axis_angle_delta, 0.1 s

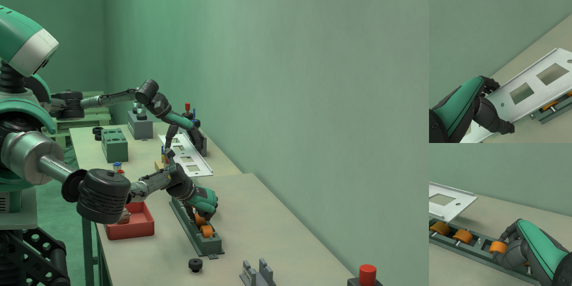R 502 -80 60, 0 50 -86, 100 0 -1, 10, tips 15 29 123, 15 65 125, 6 45 63, -10 43 56, -22 42 51. L 522 205 153, 1 -2 -100, -100 2 -1, 84, tips 15 3 125, 21 -96 126, 4 -97 126, -12 -97 122, -27 -94 108. Base. Camera 89 -1733 796, 25 92 -30, 96 -26 1

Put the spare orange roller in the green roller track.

right position: -0.1 0.0 -0.3; rotation: -0.11 -0.99 -0.12 0.1; gripper: 0.0; thumb: 0.0 0.5 -0.1; index: 0.1 -0.5 -0.1; middle: 0.0 0.0 0.0; ring: 0.0 -0.1 0.0; little: 0.1 -0.1 0.0
left position: 0.0 0.0 0.1; gripper: 6.9; thumb: 0.1 -4.0 -0.2; index: -0.1 2.3 0.1; middle: 0.1 1.2 0.0; ring: 0.1 0.6 0.1; little: 0.0 -0.1 -0.1
base: 0.0 0.0 0.0
